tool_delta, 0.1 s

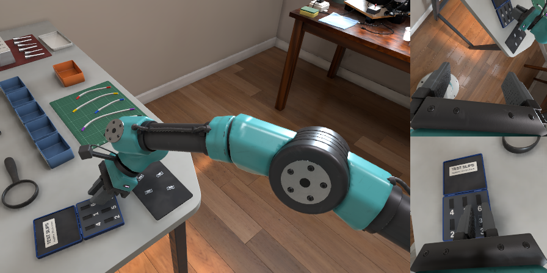R -249 604 416, -68 65 -35, -46 0 89, 15. L -72 392 56, -29 83 48, 33 -39 86, 94. Camera 643, 1 69 72, 100 -2 0

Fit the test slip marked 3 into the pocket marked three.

R512500482500500500540
